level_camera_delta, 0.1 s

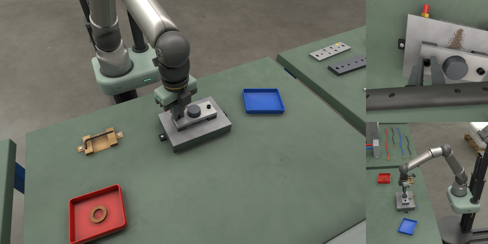R -33 499 437, 0 100 1, 77 0 64, 12. Camera 1443, -3 77 63, 100 4 0

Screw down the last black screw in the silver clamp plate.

R500500498499559499488
